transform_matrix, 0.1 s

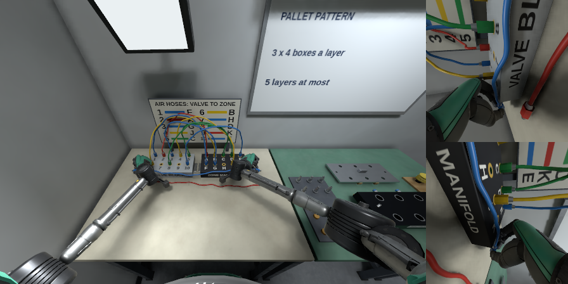R 549 -216 39, 7 -72 -69, 100 6 3, 8, tips 14 33 124, 24 56 126, 6 56 125, -10 40 62, -21 39 56. L 542 385 42, 10 79 -61, -99 7 -7, 8, tips 15 -33 124, 24 -58 125, 6 -55 124, -10 -40 65, -21 -39 58. Base. Head 0 40. Camera 90 0 616, 76 0 -65, 0 -100 0
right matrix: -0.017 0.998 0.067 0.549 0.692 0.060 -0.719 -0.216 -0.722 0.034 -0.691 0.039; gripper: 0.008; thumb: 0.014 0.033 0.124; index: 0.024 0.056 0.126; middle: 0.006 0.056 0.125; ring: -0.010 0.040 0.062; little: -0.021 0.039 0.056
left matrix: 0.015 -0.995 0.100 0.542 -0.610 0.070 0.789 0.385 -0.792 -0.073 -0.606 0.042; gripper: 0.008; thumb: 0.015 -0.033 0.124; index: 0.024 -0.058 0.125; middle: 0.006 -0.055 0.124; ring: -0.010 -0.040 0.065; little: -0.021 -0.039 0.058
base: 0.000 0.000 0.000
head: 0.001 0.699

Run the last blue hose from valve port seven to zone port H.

right matrix: -0.017 0.998 0.067 0.549 0.692 0.060 -0.719 -0.216 -0.722 0.034 -0.692 0.039; gripper: 0.000; thumb: 0.016 0.044 0.121; index: 0.022 0.048 0.124; middle: 0.006 0.052 0.123; ring: -0.010 0.040 0.059; little: -0.021 0.039 0.054
left matrix: 0.015 -0.995 0.098 0.543 -0.610 0.069 0.790 0.385 -0.793 -0.072 -0.605 0.042; gripper: 0.000; thumb: 0.016 -0.038 0.123; index: 0.023 -0.053 0.124; middle: 0.006 -0.054 0.124; ring: -0.010 -0.040 0.062; little: -0.021 -0.040 0.057
